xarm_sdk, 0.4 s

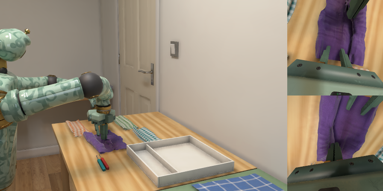R 545 -10 39, -1 4 -100, 86 50 1, 2. L 569 108 16, 0 -53 -85, -100 -1 0, 32. Base. Camera 189 -1307 521, 39 90 -21, 92 -40 -1
right.set_servo_cartesian([545.3, -9.6, 38.6, 179.2, -2.0, 120.2])
right.set_gripper_position(12)
left.set_servo_cartesian([569.1, 107.9, 16.4, 179.9, -32.1, -89.6])
left.set_gripper_position(244)
base.move(0.0, 0.0, 0.0)

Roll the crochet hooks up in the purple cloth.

right.set_servo_cartesian([545.6, -9.5, 38.2, 179.2, -2.1, 120.2])
right.set_gripper_position(29)
left.set_servo_cartesian([569.3, 108.8, 16.7, 179.7, -32.0, -89.5])
left.set_gripper_position(221)
